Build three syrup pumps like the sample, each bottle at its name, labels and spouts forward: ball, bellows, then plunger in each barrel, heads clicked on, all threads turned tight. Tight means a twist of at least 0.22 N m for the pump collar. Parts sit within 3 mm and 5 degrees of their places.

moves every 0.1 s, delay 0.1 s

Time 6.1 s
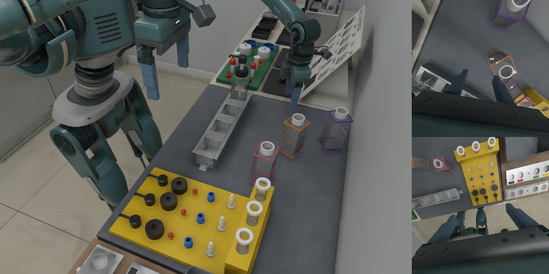C543 R487582378500600500462500408110e427538333 L570645448500600500502500400056e533569511

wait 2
L502501490500499500500
L505501479
L508501469500499500500
L509503465500499500500
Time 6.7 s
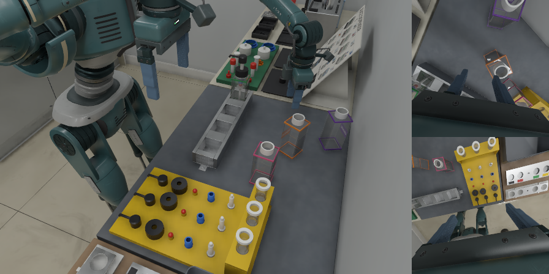C543 R487582378500600500462500408110e427538333 L571645444500600500503500400056e533569506

L506511475500499500500
L503519490
L501519498
L500515499
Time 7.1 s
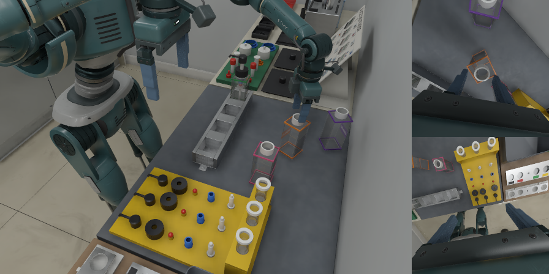C543 R487582378500600500462500408110e427538333 L574650434499600500504500400056e532575492

L501509500
L500503500
hold
L500499500500500500472
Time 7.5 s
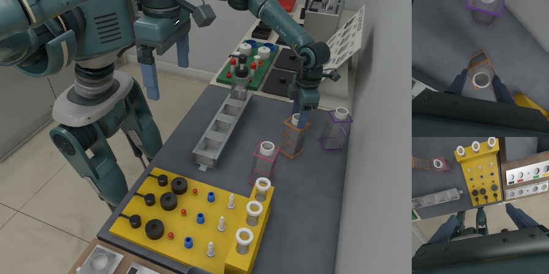C543 R487582378500600500462500408110e427538333 L574654433500600500504500400056e531577491

hold
L500500500
hold
hold
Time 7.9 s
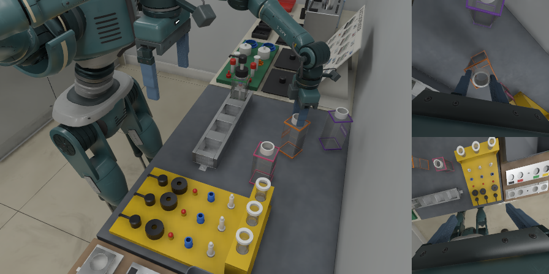C543 R487582378500600500462500408110e427538333 L574654433500600500504500400036e531577491

hold
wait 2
L500487500500500500490
L497475502500499500500
L486471512500496500500
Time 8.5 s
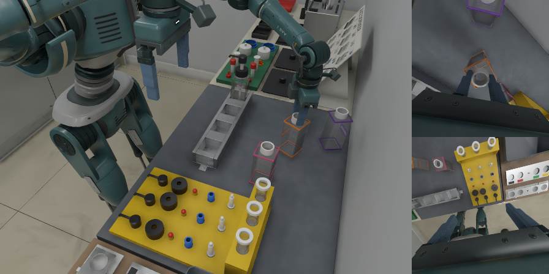C543 R487582378500600500462500408110e427538333 L574652433500600500504500400036e532576492

L473476524500493500500
L463485532499491500500
L458493536500489501500
L457496537500489501500e494487548
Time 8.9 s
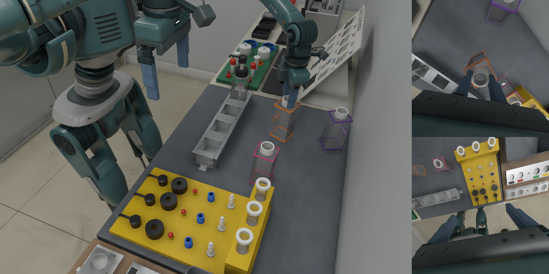C543 R487582378500600500462500408110e427538333 L564642442501600500513499401036e533567509

L458496536500489501500e491487544
L457497536500489501500
L457497536500489501500
L458497535500489501500
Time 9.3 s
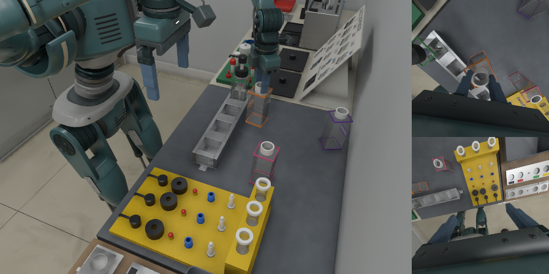C543 R487582378500600500462500408110e427539333 L545640458500600499530499405036e529562529

L461497533501490501500
L469497526501492501500
L480498517500495500500
L490500509500497500500
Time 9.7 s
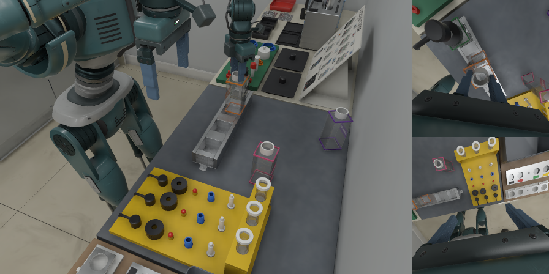C543 R487581378500600500462500408110e427539333 L529638472500600500543500410036e523562545

hold
hold
hold
hold
